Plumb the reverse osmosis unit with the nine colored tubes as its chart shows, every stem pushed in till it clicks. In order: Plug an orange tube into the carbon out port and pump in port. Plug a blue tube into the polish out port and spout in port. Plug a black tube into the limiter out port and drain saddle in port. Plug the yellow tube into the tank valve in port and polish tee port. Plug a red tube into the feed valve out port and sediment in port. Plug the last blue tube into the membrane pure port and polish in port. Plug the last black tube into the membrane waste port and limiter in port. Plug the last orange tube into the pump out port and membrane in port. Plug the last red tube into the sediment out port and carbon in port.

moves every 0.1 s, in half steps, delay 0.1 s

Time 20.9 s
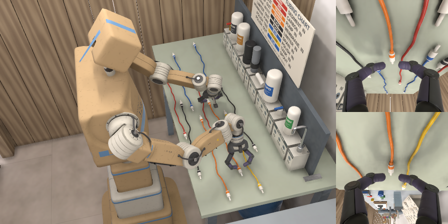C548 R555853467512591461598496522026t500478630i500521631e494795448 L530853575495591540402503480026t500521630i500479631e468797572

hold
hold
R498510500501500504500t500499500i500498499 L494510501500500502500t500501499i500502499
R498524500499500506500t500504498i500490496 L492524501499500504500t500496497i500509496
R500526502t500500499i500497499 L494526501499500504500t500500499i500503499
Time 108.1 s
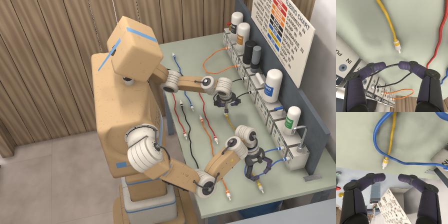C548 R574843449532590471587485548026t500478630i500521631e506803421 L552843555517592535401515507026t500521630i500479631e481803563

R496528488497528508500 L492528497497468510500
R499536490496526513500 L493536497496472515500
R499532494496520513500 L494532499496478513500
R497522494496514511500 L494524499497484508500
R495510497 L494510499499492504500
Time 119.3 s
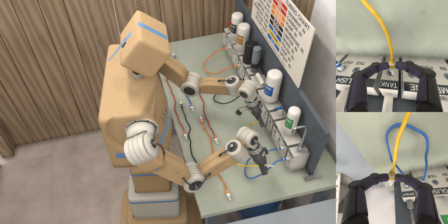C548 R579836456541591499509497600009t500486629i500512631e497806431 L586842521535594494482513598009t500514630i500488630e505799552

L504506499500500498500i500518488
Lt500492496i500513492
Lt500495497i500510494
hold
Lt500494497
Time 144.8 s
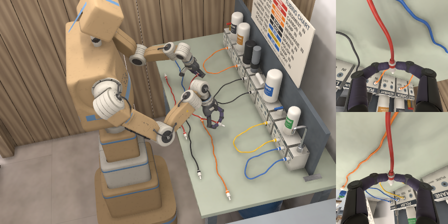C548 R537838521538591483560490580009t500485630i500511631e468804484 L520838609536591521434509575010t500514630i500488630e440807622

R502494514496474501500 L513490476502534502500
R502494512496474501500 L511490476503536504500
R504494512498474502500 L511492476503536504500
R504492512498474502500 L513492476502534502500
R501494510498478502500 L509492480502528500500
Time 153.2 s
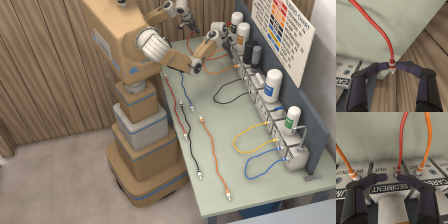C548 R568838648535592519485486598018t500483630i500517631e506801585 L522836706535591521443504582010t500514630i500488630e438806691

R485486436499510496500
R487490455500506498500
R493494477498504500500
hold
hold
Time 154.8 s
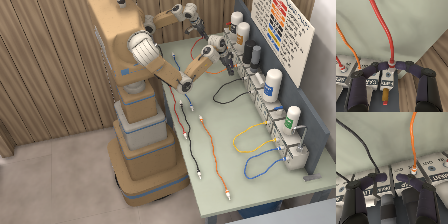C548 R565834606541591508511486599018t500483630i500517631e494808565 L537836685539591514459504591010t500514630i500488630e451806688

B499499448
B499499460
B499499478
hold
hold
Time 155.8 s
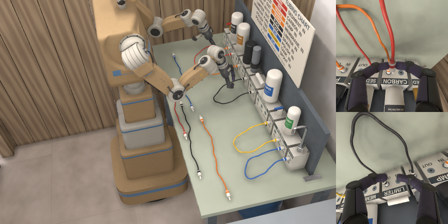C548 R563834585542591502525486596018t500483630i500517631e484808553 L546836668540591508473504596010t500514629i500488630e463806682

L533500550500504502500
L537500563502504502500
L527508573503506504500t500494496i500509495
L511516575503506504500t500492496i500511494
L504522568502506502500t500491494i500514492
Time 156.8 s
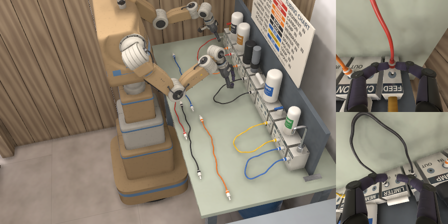C548 R563834586542591502525486596018t500483630i500517631e484808553 L556844695537593508479500598009t500514629i500488630e468800693

hold
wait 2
L496496499500502500500
L500496498500504500500
L503496495500506502500
L508496497501506504500
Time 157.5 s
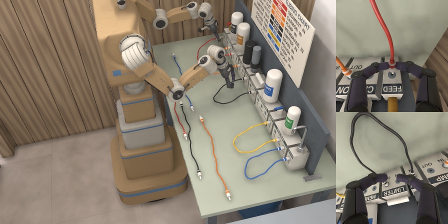C548 R563834586542591502525486596018t500483630i500517631e484808553 L556844695537593507481500598010t500514629i500488630e468800693

L508498499
L508496501
L510496503
L508496503
hold
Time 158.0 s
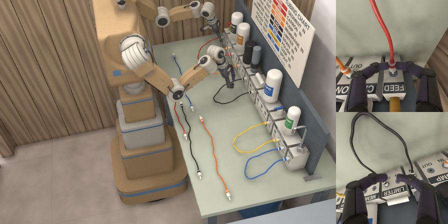C548 R563834586542591502525486596018t500483630i500517631e484808553 L559844695535593506483500599010t500514629i500488630e472797693

Lt500494497i500510495
Lt500493496i500512493
Lt500491495i500514492
L502496500t500489494i500517490
L508496499t500488493i500518488
L512494500i500519487
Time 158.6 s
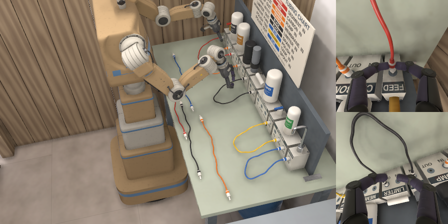C548 R563834586542591502525486596018t500483630i500517631e484808553 L560844695535593507483500599009t500513629i500488630e472796694

L516494502
L516496502t500488493
L518494501i500519488
L516494502
hold
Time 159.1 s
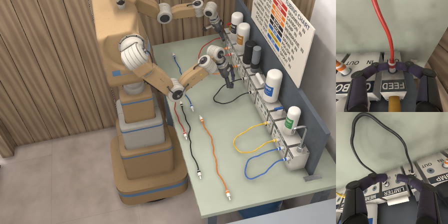C548 R562834585542591502525486596018t500483630i500517631e484808553 L563845696535594507483499599009t500513628i500488629e476792694

L506494499
L500494498
L495494497
hold
hold
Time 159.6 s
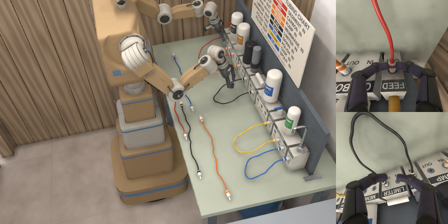C548 R563834586542591502525487596018t500483630i500517631e485808554 L563844696535593507483500599009t500513628i500488629e475793694

Lt500491495i500515491
Lt500497498i500506497
Lt500501500i500499500
Lt500503500i500497500
hold
hold
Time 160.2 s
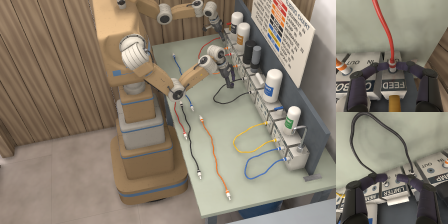C548 R563834586542591502525486596018t500483630i500517631e484808553 L563844696536593506483500599014t500516629i500486630e475793694

L496494499
L489480496498498498500
L483466492498494498500
L472466486497484496500i500499500
L461472479495476495500t500500501i500498501
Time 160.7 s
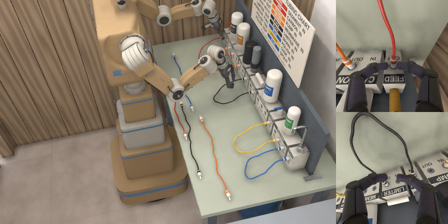C548 R563834586542591502525487596018t500483630i500517631e484808553 L561840695537593507480501598015t500517629i500486629e473795693

L454478476493470493500
L452484475491466493500
L452486473491464493500
L454488472491466493500
L463490479493474495500
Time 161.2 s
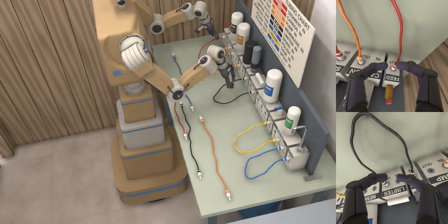C548 R563834585542591502525486596018t500483630i500517631e484808553 L549835688540591511452510587017t500517630i500484630e463805688

L472492486495480497500
L483496492
hold
hold
hold
hold
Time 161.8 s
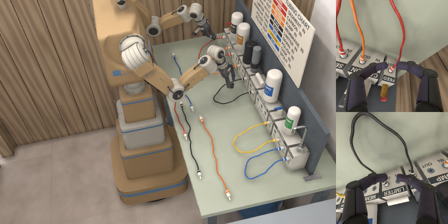C548 R563834586542591502525486596018t500483630i500517631e484808553 L544834685541590513443514581017t500517630i500484630e459808688

hold
L498496498
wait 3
B497500499
L498498498 B486500499
B473499500
B460498500
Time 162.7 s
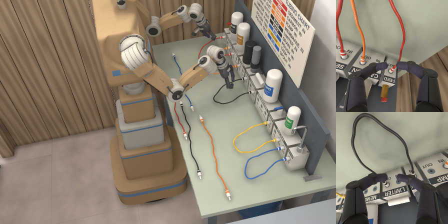C548 R561835585542591502525487596018t500483630i500517631e482808553 L542835685540590513443514581017t500517630i500484630e456808687

B450498499
B444499499
B440499499
B442498500
B449498500
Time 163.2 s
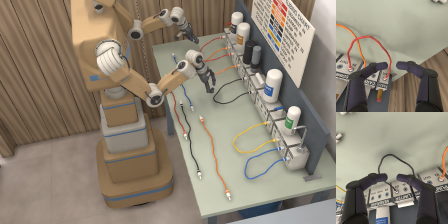C548 R533834579542591502525486596018t500483630i500517631e455808547 L515834678541590513443514581017t500517630i500484630e430808681

B457499499
B469499499
B483499500
hold
hold
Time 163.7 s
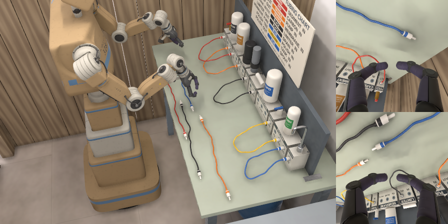C548 R513834574542591502525486596018t500483630i500517631e436808543 L495834674541590513443514581017t500517630i500484630e411808677

hold
L494494499
hold
hold
hold
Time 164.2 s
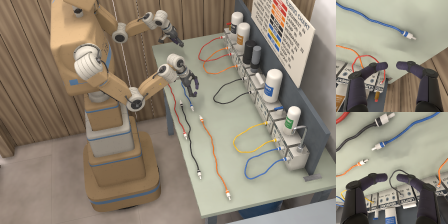C548 R514834574542591502525486596018t500483630i500517631e435808542 L496834674541590513443514581017t500517630i500484630e411808677

hold
hold
R496498499500502500500t500499501 L496498501500498500500t500501500i500499500
R496500499500508500500t500496501i500504500 L494500501500492500500t500505500i500495500
R494502499500516500500t500496500 L494504501500484500500
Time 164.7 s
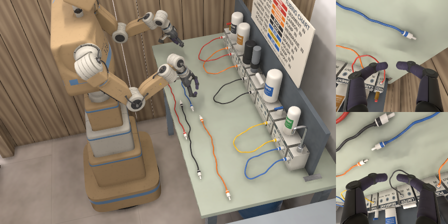C548 R514834574542591502526486596018t500482630i500517631e436808542 L496834674541590513443514581017t500517630i500484630e411808677

R493506497500526498500 L492506503500472500500
R491510495500536498500 L489510506500464498500
R491512495502538500500 L486512504500462498500
R492510497502538500500 L488512504500464500500
R489510496500538500500 L489510506500462500500
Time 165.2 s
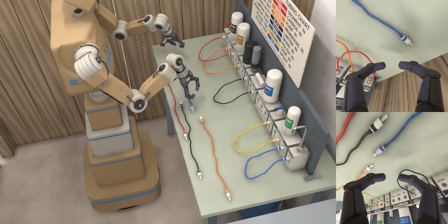C548 R513837573542590491549486586026t500479630i500521631e438807538 L494837675537590523424515563027t500522630i500479630e412807682

R489512496500538500500 L489510506500462500500
R492510497500538498500 L488510504500462500500
R492510497500538498500 L489510506500462500500
R491510495502538500500 L489510506500462498500
R489512496502538500500 L488510504500462498500
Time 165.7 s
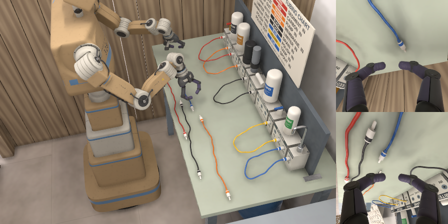C548 R511840572537590478574485565026t500479630i500521631e443803538 L491840676527590534408515535027t500522630i500479630e415804684

R492512497500538500500 L488512504500462500500
R492516497498538502500 L489516506499462504500
R492528497497534508500 L488528504499464510500
R491538495496532515500 L490538503500468514500
R493534497498526514500 L492536503498476514500
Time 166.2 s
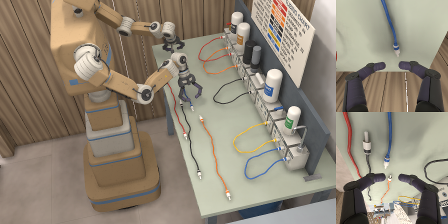C548 R508847570523591465594488532026t500479630i500521631e446800544 L488846678509591541401512496027t500522630i500479630e420800681

R494526499497516510500 L494526501497484510500
R494512499499508504500 L494512501
R496500499 L496502501500498500500
hold
R498498500500500500500 L496496499
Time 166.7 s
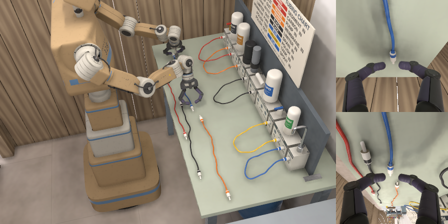C548 R507853570511591460598496518026t500479630i500521631e448797550 L487853679496591541402504483027t500522630i500479630e424797676

L496496499500500500500
hold
R498498498t500502500i500498499 L498498500t500499500
R495510497500500502500 L496510499500500502500t500496499i500504498
R495524495501500504500 L493524497499500504500t500499500i500501500
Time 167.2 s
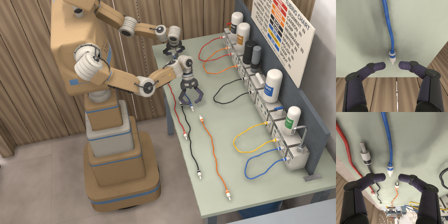C548 R507853570510591460598496518025t500479630i500521631e448796551 L487853679496591541402503483027t500522630i500479630e424797676

R497528496501500504500i500499500 L493526497499500504500t500497499i500505498
R498524498499500504500 L496524499499500504500t500494498i500509496
R496514501 L496516501t500501501i500499501
R496506499 L496506501t500502502i500497503
R496502499 Li500495503
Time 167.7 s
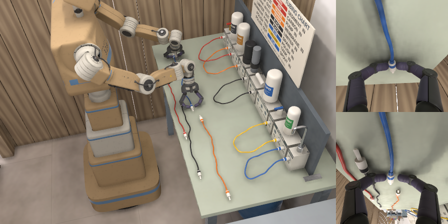C548 R507860570507591460598500518022t500481630i500519630e448795554 L486860678492591540402499482014t500516628i500486627e425796673

Lt500503502
Rt500499501 L498502500i500496502
Lt500504502
Li500496503
Rt500504501i500496501 Lt500497502i500502502
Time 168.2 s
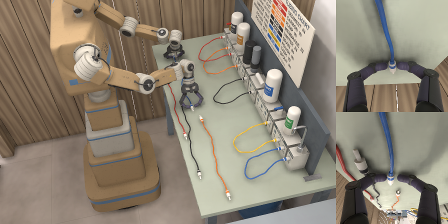C548 R507860570507591460598500518021t500481629i500519630e448795554 L486860678493591540402500482019t500518629i500483629e425796673

Lt500496502i500503502
Ri500496501 Lt500496501i500504501
Rt500503501i500496501 Lt500497501i500504501
Ri500496501 Lt500500499i500502499
Rt500500499i500497499 Lt500495497i500510495
Rt500505496i500489493 Lt500490493i500518489
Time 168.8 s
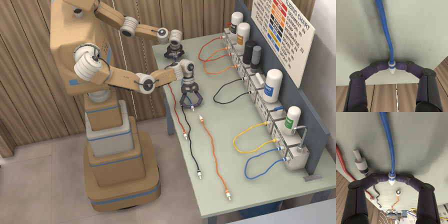C548 R507860570507591460598500518012t500486630i500514630e448795554 L486860678493591540402500482012t500514629i500486630e425796672

Rt500510493i500482488 Lt500488494i500519489
R496498499t500512493i500481488 L494498501t500488494i500519490
R496486499502500498500t500512494i500481489 L494488501502500500500t500488494
R496472499501498496500t500511495i500483491 L496474501501502496500i500519489
R496450499503490490500t500507497i500488494 L498452498500510488500t500489494i500517490
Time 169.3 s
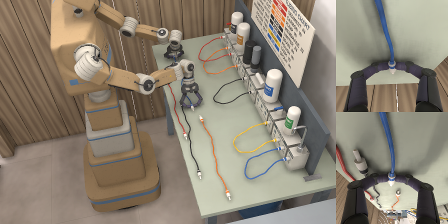C548 R507860570508591460598500518009t500487628i500512629e448795553 L486860678493591540402500482009t500513628i500488629e425796673

R496436503504482483500 L493438497502518484500t500491496i500514492
R494440503504474485500t500506497i500489494 L495440495502524486500t500490494i500516490
R495454505503470492500t500508496i500487493 L497452494501528490500t500488493i500518488
R497466507499466496500t500509495i500485491 L501466494501530494500i500519487
R499476508500466498500t500510494i500483490 L501474494500532498500t500486492i500521487
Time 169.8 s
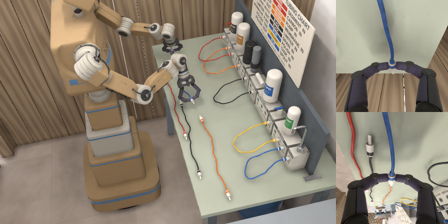C548 R507846571525591467593488536009t500486629i500512629e445801542 L486846677511591540401512501009t500513629i500488629e418802682

R499478508500466500500t500507496i500488493 L501478492500534500500t500488493i500519489
R497478508500464500500t500505497i500491495 L501478490500534498500t500491496i500514493
R497480510500464500500t500505498i500492496 L501480490500534498500t500494497i500510495
R498484512498466502500t500506497i500490495 L503482490500534500500t500494497
R498486516496466503500t500505498i500492496 L504488487500534502500
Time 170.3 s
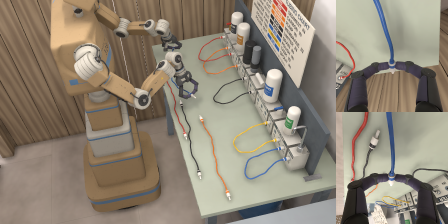C548 R507841574535591477575487565009t500486629i500512629e442804539 L488840675525591534406514532009t500513629i500488630e414805684

R499490518496464501500t500505497 L506492483502534502500
R499494520496464501500 L507494481502534502500
R499494520496466503500 L507492481502532502500
R501492520496466503500 L507492481502534502500
R501494522496464501500 L507494481502534502500
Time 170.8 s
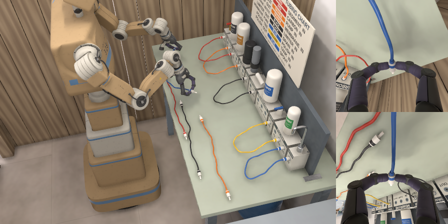C548 R508839579539591486550492586009t500486629i500512630e439806541 L490839670533591526421512560009t500514630i500488630e412807681

R499494522496466501500 L507496481502534502500
R499494520496466501500 L507494481502534502500
R499494520496464503500 L505494481502532502500
R499494520496464503500 L507494481502534502500
R499494520496466501500 L507494481504534501500
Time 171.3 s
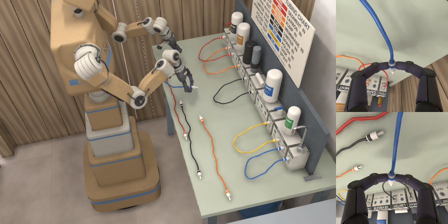C548 R508838585541591496518496598009t500486629i500512630e437807544 L493838665538591517444509583009t500514630i500488630e411808677

R501492520496466501500 L507494481504532501500
R500494516496472501500 L506494485502526502500
R500494512498480500500 L503494490500520500500
R499496506498490500500 L499496494500510500500
hold
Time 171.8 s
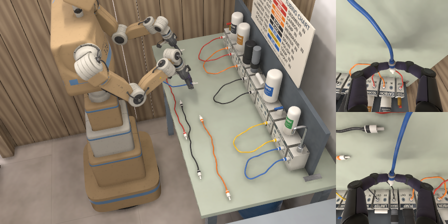C548 R509837591540592504491499600009t500486629i500512630e436806548 L495837660541591508468506595009t500514630i500488630e411808672

hold
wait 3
L498498502
R498496498
hold
hold
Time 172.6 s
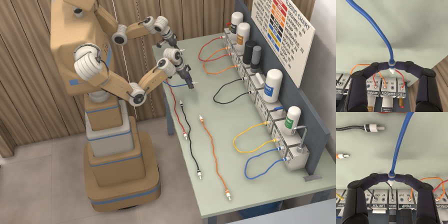C548 R509837591540592504490500599009t500486629i500512630e437806549 L495837660540591508469506595009t500514630i500488630e411808672

hold
hold
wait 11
B501499500
B503494500
R498498498 L498496498 B507486500
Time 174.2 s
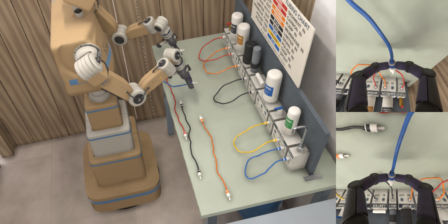C548 R509837591540592504490500599009t500486629i500512630e437806549 L495837660540591508469506595009t500514630i500488630e411808672

B511479500
B515471500
B518464500
B521459500
B525452499
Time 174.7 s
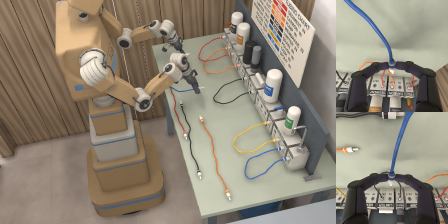C548 R518837579540592504490500599009t500486629i500512630e446806537 L504837649540591508469506595009t500514630i500488630e420808661

B527448499
B529445500
B531441500
B531440499
B532438499
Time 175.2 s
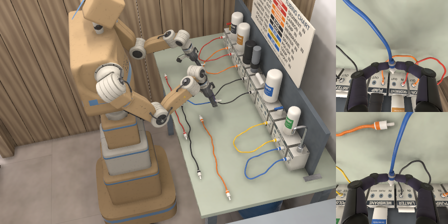C548 R538837553540592504490500599009t500486629i500512630e466806511 L524837623540591508469506595009t500514630i500488630e440808635

B532440500
B532440500
B530441500
B529443500
B527449499
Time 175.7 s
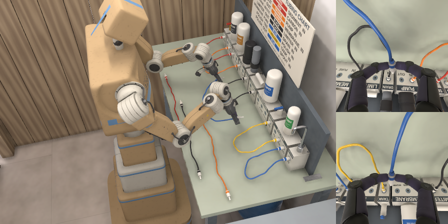C548 R561837523540592504490500599009t500486629i500512630e488806481 L548837593540591508469506595009t500514630i500488630e463808605

B525453499
B521459500
B518465500
B515472500
B511479500
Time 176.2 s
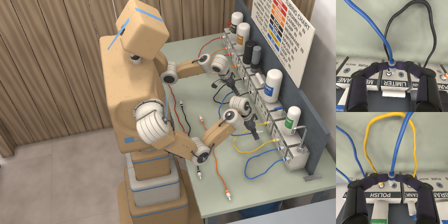C548 R577837503540592504490500600009t500486629i500512630e505806460 L563837572540591508469505595009t500514630i500488630e480808583

B507487500
hold
hold
hold
hold
